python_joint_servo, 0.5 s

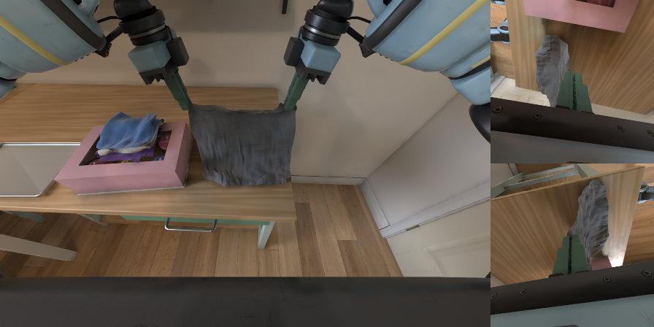R joints 126 27 -72 86 100 -102 -27, 540 -102 195, 0 19 -98, -100 0 0, 2. L joints 127 32 -73 88 102 -102 -29, 540 136 195, -1 -18 -98, 100 1 -1, 2. Torso joints 369. Base. Head 0 52. Camera 203 0 403, 62 0 -79, 0 -100 0
right.servo_j([2.204, 0.467, -1.249, 1.504, 1.750, -1.782, -0.475])
right.gripper.move(0.002)
left.servo_j([2.215, 0.550, -1.266, 1.535, 1.775, -1.787, -0.511])
left.gripper.move(0.002)
torso.move(0.369)
base.move(0.000, 0.000, 0.000)
head.move(0.000, 0.908)

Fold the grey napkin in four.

right.servo_j([2.203, 0.461, -1.251, 1.486, 1.742, -1.782, -0.488])
right.gripper.move(0.000)
left.servo_j([2.211, 0.543, -1.268, 1.516, 1.766, -1.784, -0.523])
left.gripper.move(0.000)
head.move(-0.001, 0.908)
